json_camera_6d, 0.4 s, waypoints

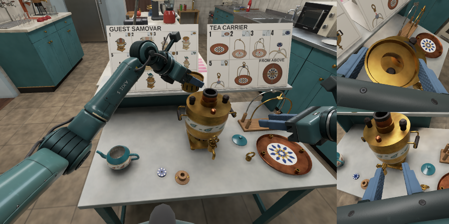R 281 24 435, -41 -2 91, 87 -33 38, 34. L 83 -121 556, 71 18 68, 50 55 -67, 87. Base. Camera 1348, 0 -76 -64
{"right": {"position": [0.281, 0.024, 0.435], "rotation": [-0.291, -0.945, -0.150, 0.866, -0.327, 0.379], "gripper": 0.034}, "left": {"position": [0.083, -0.121, 0.556], "rotation": [0.494, -0.814, -0.306, 0.501, 0.554, -0.665], "gripper": 0.087}, "base": [0.000, 0.000, 0.000]}

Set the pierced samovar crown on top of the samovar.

{"right": {"position": [0.282, 0.024, 0.435], "rotation": [-0.291, -0.945, -0.151, 0.865, -0.327, 0.380], "gripper": 0.034}, "left": {"position": [0.146, -0.119, 0.555], "rotation": [0.472, -0.837, -0.278, 0.568, 0.529, -0.630], "gripper": 0.078}, "base": [0.000, 0.000, 0.000]}
